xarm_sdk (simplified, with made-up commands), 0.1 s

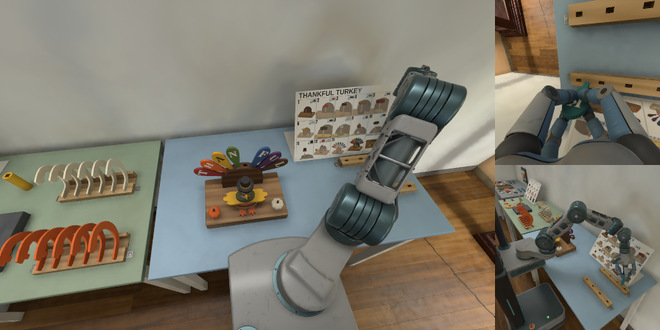R 497 -522 131, 1 -32 -95, 70 68 -22, 10, tips 0 -13 158, 14 0 157, 0 16 157, -17 0 157. Base. Head -7 54. Camera 13 153 742, 58 -8 -81, -13 -99 0
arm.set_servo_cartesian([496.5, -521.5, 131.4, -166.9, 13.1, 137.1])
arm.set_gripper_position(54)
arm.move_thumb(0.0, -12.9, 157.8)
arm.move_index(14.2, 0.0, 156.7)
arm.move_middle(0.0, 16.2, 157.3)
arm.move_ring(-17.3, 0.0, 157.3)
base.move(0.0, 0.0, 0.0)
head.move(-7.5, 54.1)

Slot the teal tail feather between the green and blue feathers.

arm.set_servo_cartesian([494.3, -471.1, 147.1, -167.5, 12.6, 137.1])
arm.set_gripper_position(0)
arm.move_thumb(0.0, -2.0, 152.1)
arm.move_index(0.8, 0.0, 149.9)
arm.move_middle(0.0, 0.7, 148.8)
arm.move_ring(-1.6, 0.0, 149.5)
